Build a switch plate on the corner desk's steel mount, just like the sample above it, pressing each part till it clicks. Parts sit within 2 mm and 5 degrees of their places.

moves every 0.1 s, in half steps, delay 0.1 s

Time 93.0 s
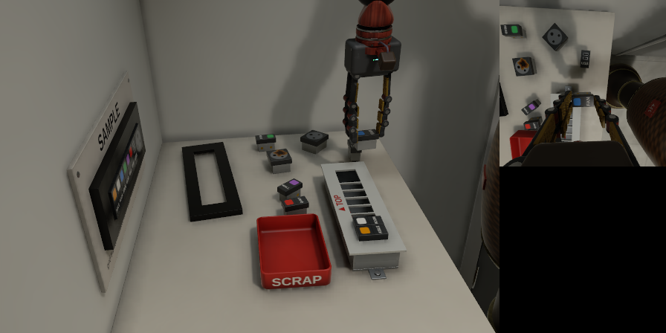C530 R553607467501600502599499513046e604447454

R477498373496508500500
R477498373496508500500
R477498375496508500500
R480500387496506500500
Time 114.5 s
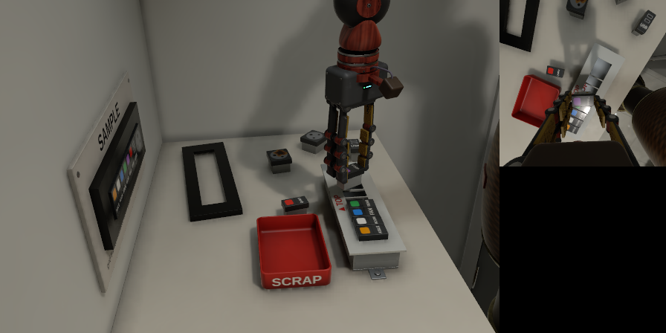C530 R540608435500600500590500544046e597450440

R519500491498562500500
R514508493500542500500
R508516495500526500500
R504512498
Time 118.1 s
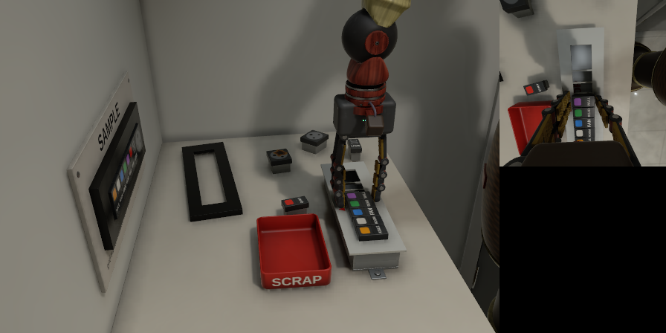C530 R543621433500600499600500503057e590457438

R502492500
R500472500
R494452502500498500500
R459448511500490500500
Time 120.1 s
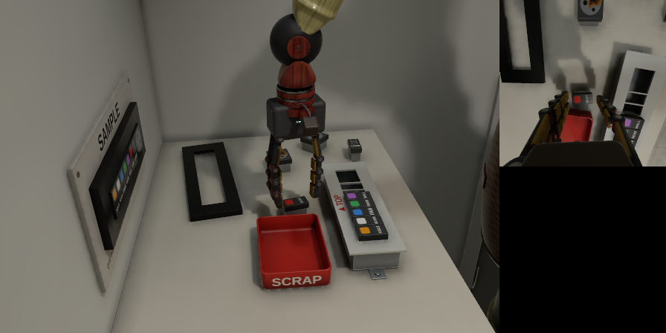C530 R515623439500600500597500524060e576466441

R502512500
R502504500500500500500
hold
hold
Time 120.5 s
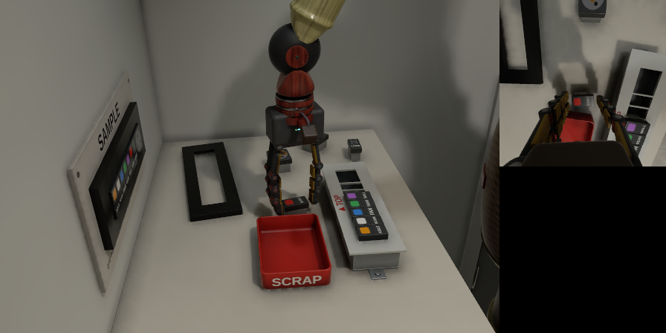C530 R515626439500600500597500524060e574469441

R502496502500500500472
hold
hold
hold
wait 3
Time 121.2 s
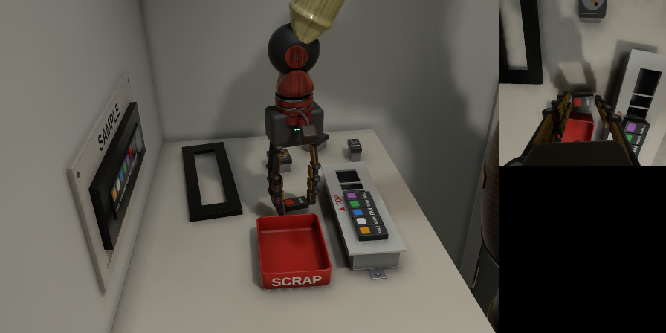C530 R515626439500600500597500524048e574469441

hold
hold
hold
hold
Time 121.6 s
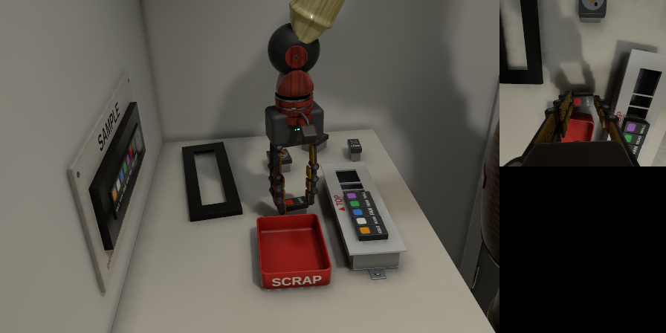C530 R515626439500600500597500524046e574469441

hold
R502478500
R504458500
R504432500
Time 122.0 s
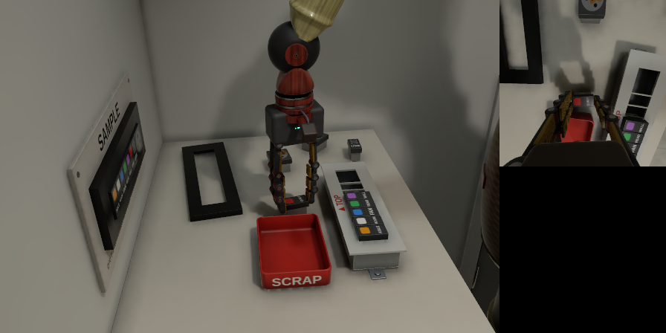C530 R515624439500600500597500524046e575468441

R514424501500502500500
R534428501500508500500
R562444503500514498500
R588466503500518498500
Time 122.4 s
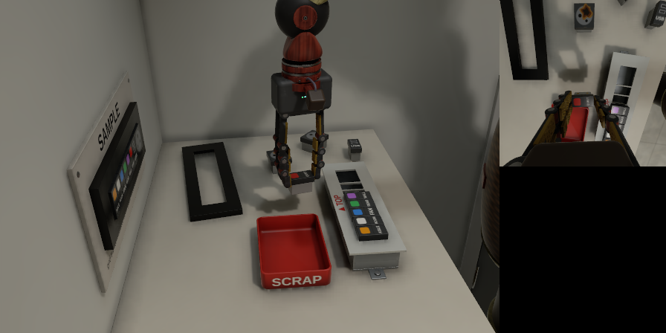C530 R519610439500600500598500521046e584459441

R601484505500522498500
R597500505500520498500
R577504504500518498500
R552512502500512498500
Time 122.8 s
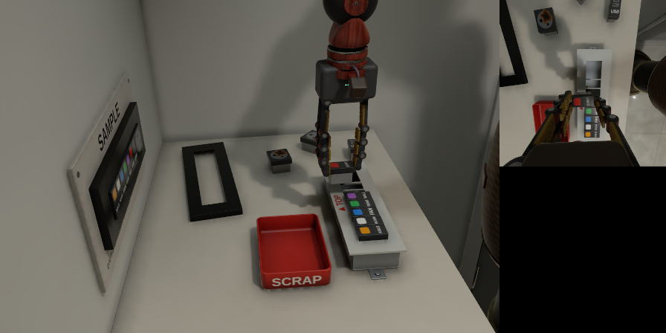C530 R538608440500600500600500507046e596451441

R530514502
R512510501500502500500
hold
hold
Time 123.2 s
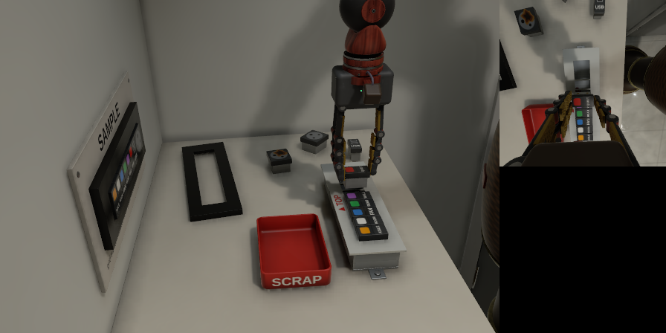C530 R543610440500600500600500503046e597451441

hold
hold
hold
hold
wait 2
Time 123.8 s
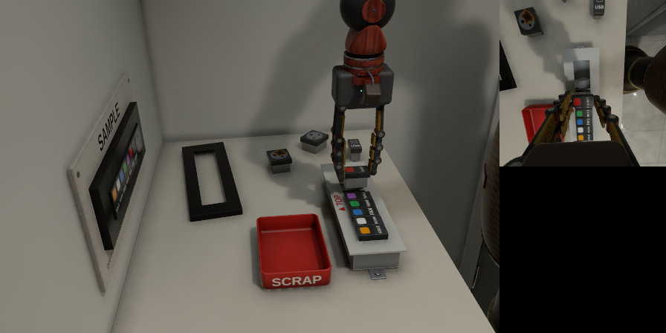C530 R543610440500600500600500503046e597451441

hold
R504502500
R504508500
R504518502
R502524502
R500528502
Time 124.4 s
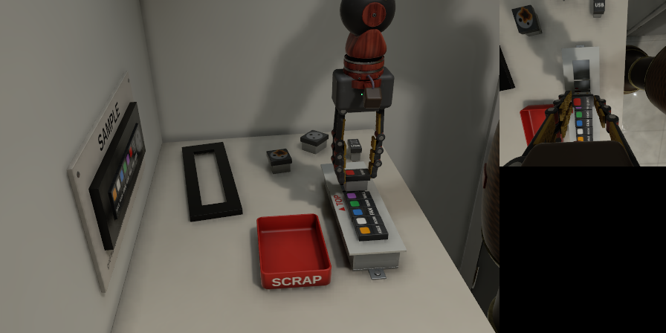C530 R543612440500600500600500503046e596452441

R500524500
R500524500
R502524502
R502524502
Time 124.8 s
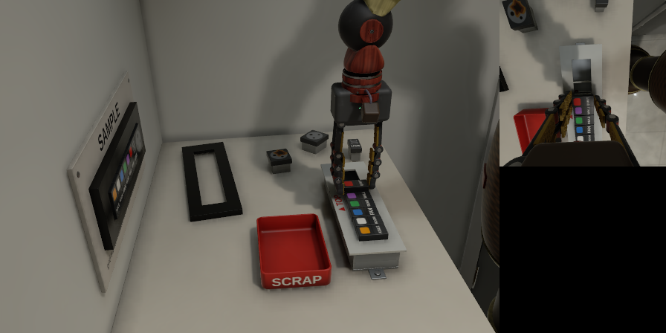C530 R543618440500600500600500503046e592456441

R502522502
R502522502
hold
hold
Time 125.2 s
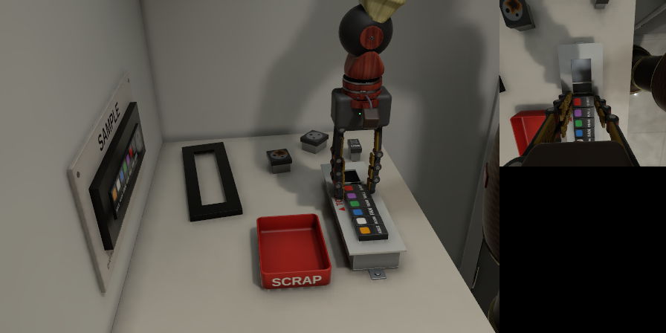C530 R543620440500600500600500503046e590457441

R502508502
R502496502
hold
R502496502500500500514
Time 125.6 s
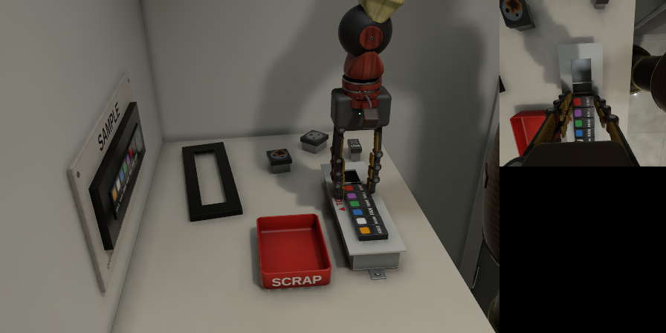C530 R543620440501600500600499503046e590457441

R502498502
hold
hold
hold
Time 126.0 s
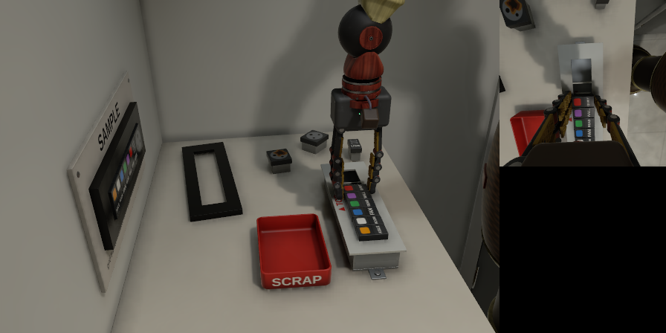C530 R543620440500600500600500503051e590457441

hold
R504492500
R504474502
R505454508500494502500
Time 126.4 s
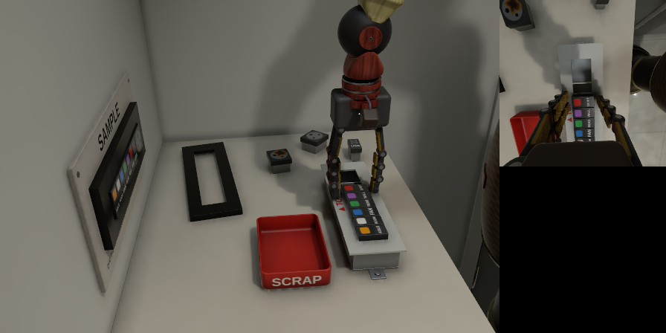C530 R543620440501600500600499503060e590457441

R509450537500470502500
R517460569500444500500
R521478593500426498500
R522490603502418500500
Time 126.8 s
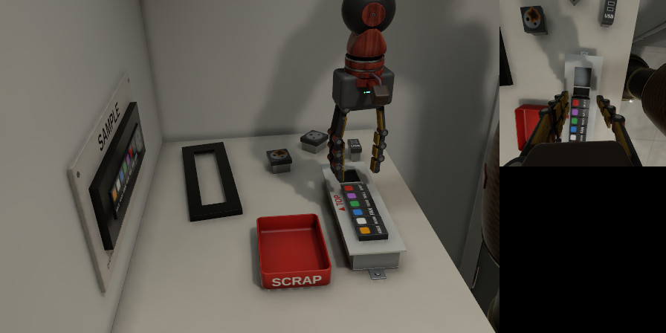C530 R544612446500600500597500522060e597451445

R524498605502414500500
R524498605502412500500
R526498604504414500500
R524498605504414502500
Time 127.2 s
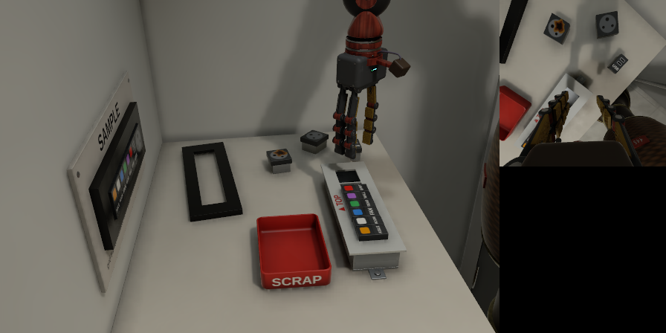C530 R549611467500600499568501573060e600450455

R524500601504418500500
R521504593504424500500
R517522571502442500500
R512540547502462500500
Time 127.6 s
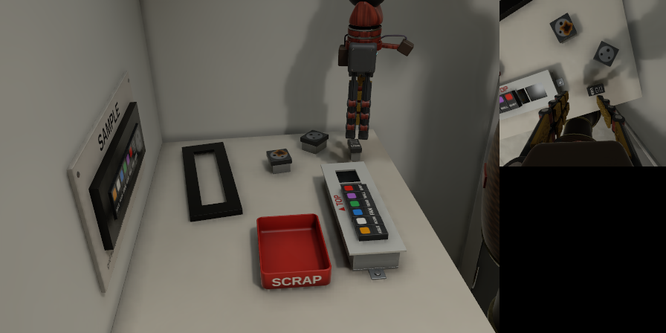C530 R553611487500600499518501598060e602451465

R508548521502482500500
R503538508
R502520500
R502504500502500500500
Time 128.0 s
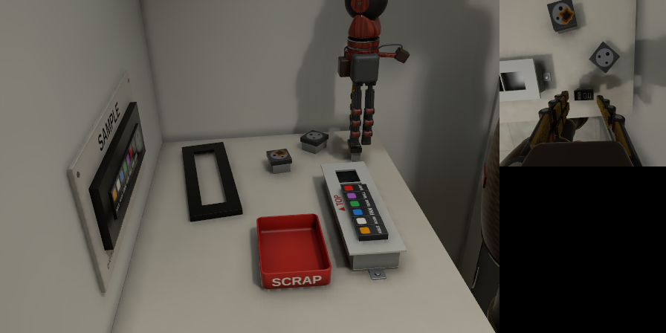C530 R554620493500600499500501600060e597457471

hold
hold
hold
R498508504
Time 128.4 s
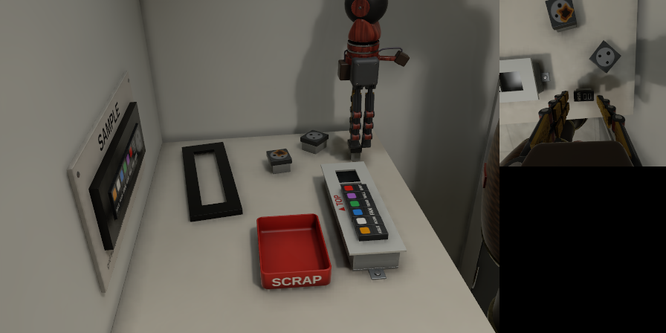C530 R554621493500600500500500600060e596457471

R498518506
R500522504
R500518502
R502510500
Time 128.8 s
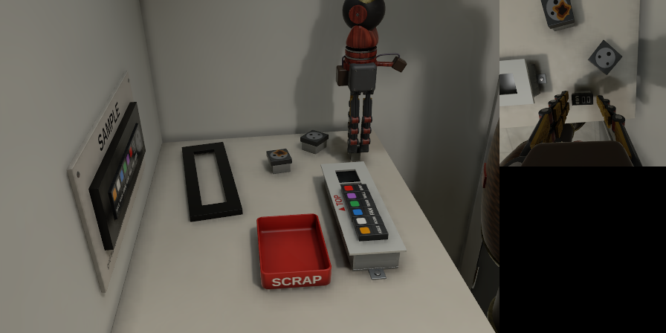C530 R554625494500600500500500600060e594460473

hold
hold
R502496500500498502472
hold
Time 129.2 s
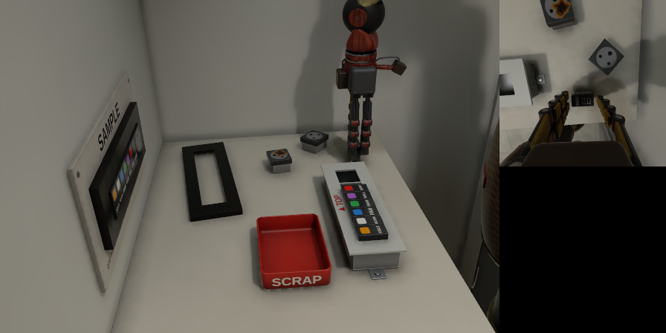C530 R554626494500600500500500600060e593461473

R502498502500500500500
hold
hold
R502496500
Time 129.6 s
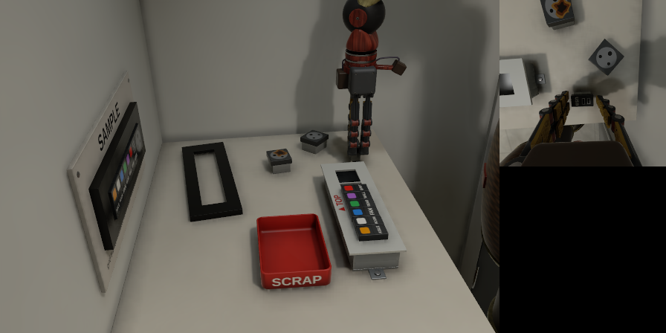C530 R554626494500600500500500600056e593461473

hold
hold
hold
hold
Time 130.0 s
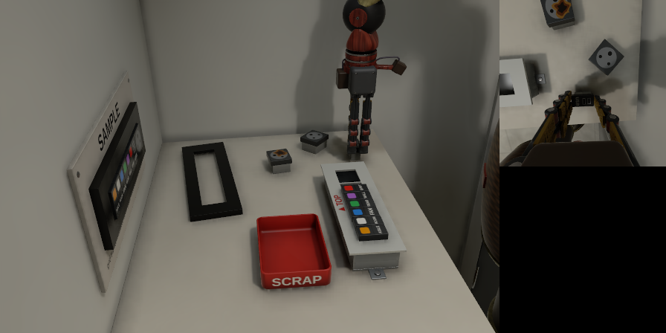C530 R554626494500600500500500600046e593461473

hold
hold
R502472500
R502446498
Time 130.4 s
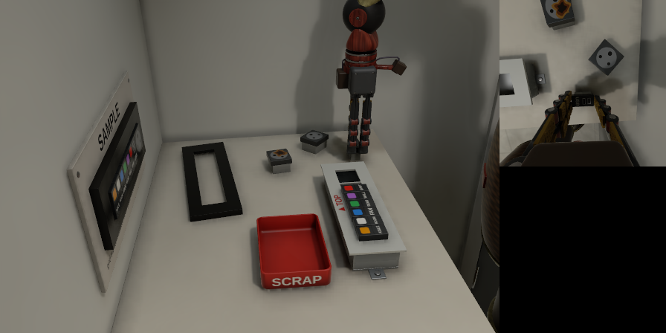C530 R554626494500600500500500600046e593461473

R501420492500492500500
R501414480500482500500
R491430455500456500500
R485460429500432498500
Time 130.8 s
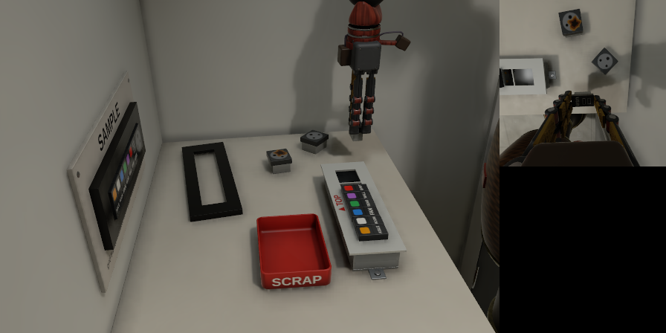C530 R553610491499600501491499600046e602452468

R479486411500416498500
R479494407500412500500
R481498405498410500500
R483496405498410500500
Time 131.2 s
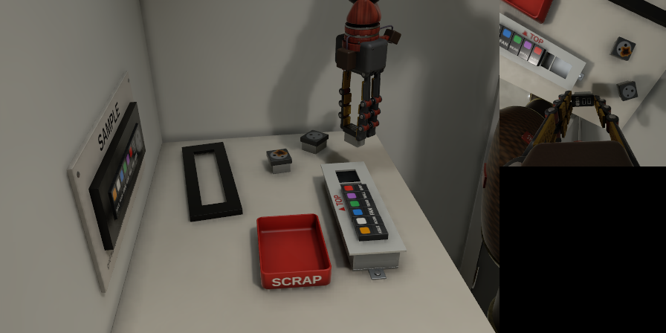C530 R549608474500600502438499579046e603449458

R483498405498410500500
R481498409498412500500
R484500417498418500500
R485502429498430500500
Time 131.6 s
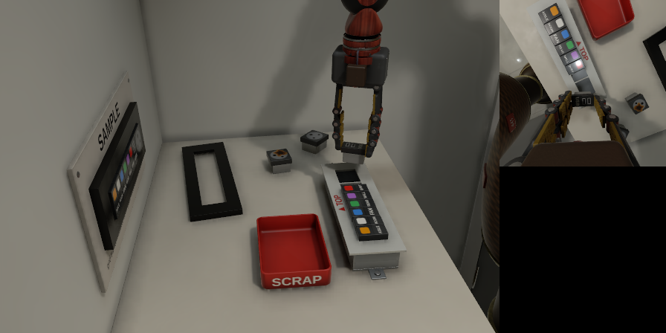C530 R545608455501600502404500528046e601449449

R490510451498452502500
R496516470496472502500
R501512488496486500500
R502504498
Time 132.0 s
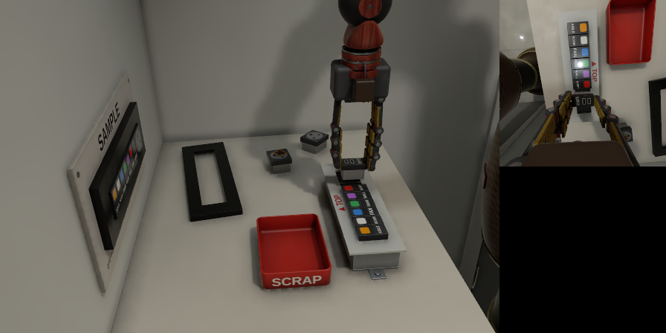C530 R543610446500600500400500498046e598451444

R502498502500500500500
hold
hold
R502496500
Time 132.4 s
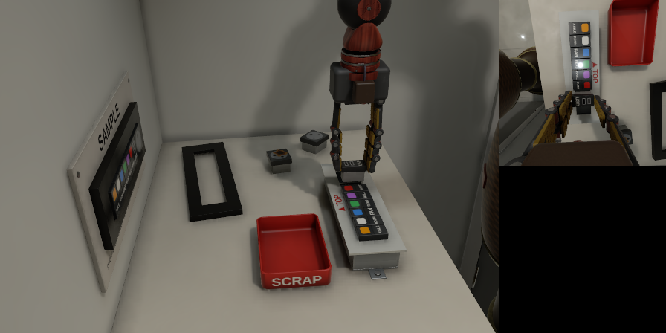C530 R543611446500600500400500497046e597451444

hold
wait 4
R504502502
R504508502500498500500
R504516502
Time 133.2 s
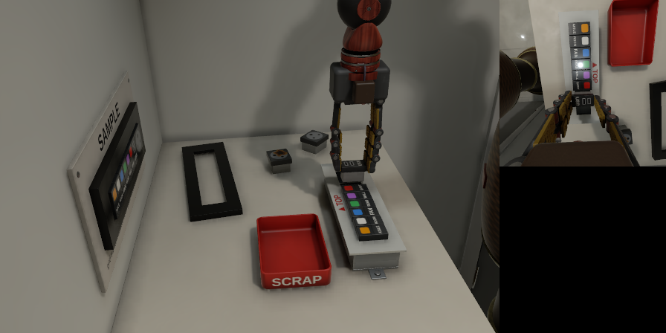C530 R543611446500600500400500497046e597451444

R502522502
R504524502
R504524502
R504526502
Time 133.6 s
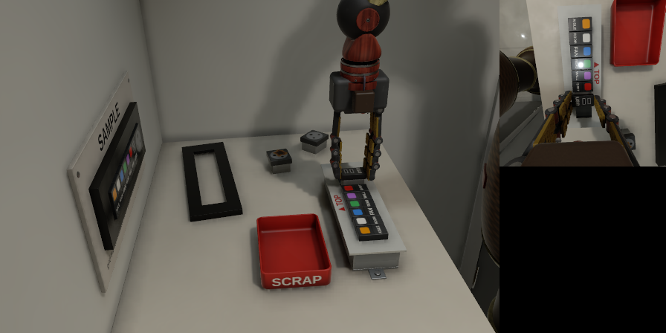C530 R543616446500600500400500496046e594454444

R504526502
R502524502500500500500
R502522502
R502522502
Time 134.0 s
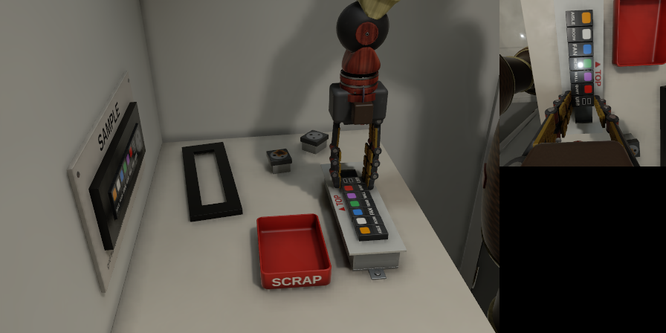C530 R543620446500600500400500496046e591457445

hold
hold
R502508502
R502496500
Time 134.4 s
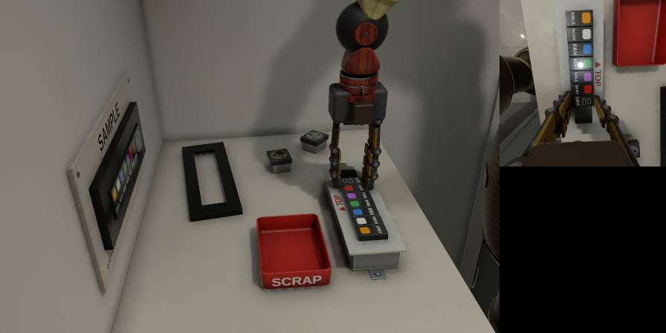C530 R543620446500600500400500496046e590458445

hold
R502496500500502502514
hold
hold
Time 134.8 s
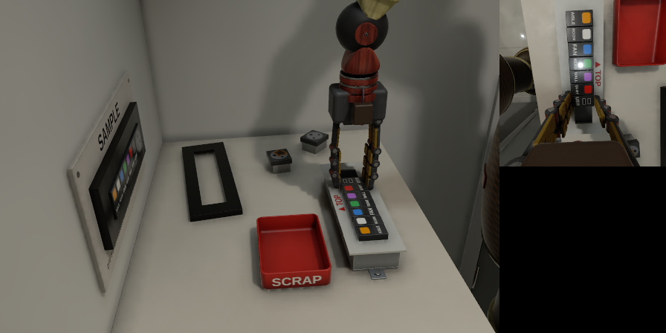C530 R543620446500600500400500496046e591457445

hold
hold
hold
R504498502500500500500
